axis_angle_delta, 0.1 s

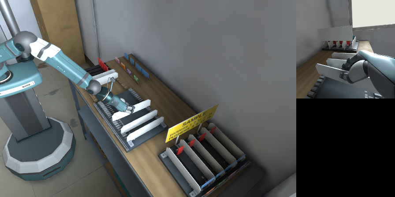R 633 533 108, 4 73 -68, 100 -7 -1, 0, tips 15 40 124, 24 53 125, 6 52 125. Base. Camera 1250 123 948, -53 45 -72, 59 81 7

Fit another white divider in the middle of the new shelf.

position: -0.1 0.0 0.1; rotation: -0.15 -0.79 -0.60 0.2; thumb: 0.1 1.4 -0.5; index: -0.2 -0.6 -0.3; middle: -0.1 -0.7 -0.4
base: -0.1 0.0 0.0
